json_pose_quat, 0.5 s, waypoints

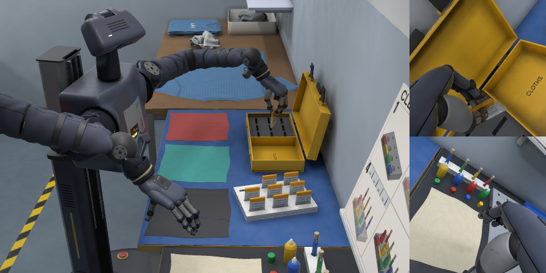R 367 -395 211, 0 0 -100, 100 0 0, 96, tips 15 -12 123, 21 106 124, 4 106 125, -13 107 122, -28 104 102. L 517 388 147, 0 -1 -100, -99 16 0, 2, tips 15 -37 124, 24 -53 126, 6 -54 125, -10 -43 56, -22 -42 51. Base. Camera 681 -1268 946, -22 85 -48, 97 25 -1
{"right": {"position": [0.367, -0.395, 0.211], "rotation": [0.000, -0.707, -0.707, 0.000], "gripper": 0.096, "thumb": [0.015, -0.012, 0.123], "index": [0.021, 0.106, 0.124], "middle": [0.004, 0.106, 0.125], "ring": [-0.013, 0.107, 0.122], "little": [-0.028, 0.104, 0.102]}, "left": {"position": [0.517, 0.388, 0.147], "rotation": [0.002, 0.649, -0.761, 0.003], "gripper": 0.002, "thumb": [0.015, -0.037, 0.124], "index": [0.024, -0.053, 0.126], "middle": [0.006, -0.054, 0.125], "ring": [-0.010, -0.043, 0.056], "little": [-0.022, -0.042, 0.051]}, "base": [0.000, 0.000, 0.000]}

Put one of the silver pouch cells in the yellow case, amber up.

{"left": {"position": [0.533, 0.532, 0.135], "rotation": [-0.001, 0.789, -0.614, 0.003], "gripper": 0.000, "thumb": [0.017, -0.049, 0.119], "index": [0.022, -0.046, 0.123], "middle": [0.006, -0.049, 0.122]}}
